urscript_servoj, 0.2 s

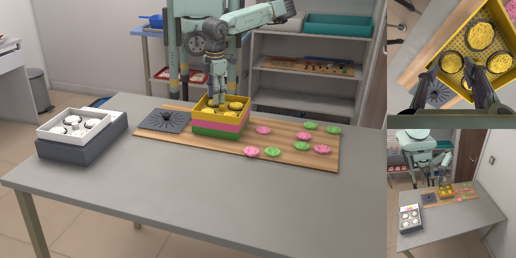R joints -96 111 73 139 64 85 -168, 503 106 110, 0 0 -100, 83 55 0, 56. Torso joints 618. Base. Camera 1719 247 656, -86 -16 -49, -17 99 -2
servoj([-1.6779, 1.9309, 1.2807, 2.4191, 1.1198, 1.4845, -2.9321])
rq_move(137)
set_torso([0.618])
set_base([0.000, 0.000, 0.0000])

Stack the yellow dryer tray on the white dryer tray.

servoj([-1.6809, 1.9514, 1.2056, 2.3673, 1.0501, 1.5383, -2.9064])
rq_move(192)
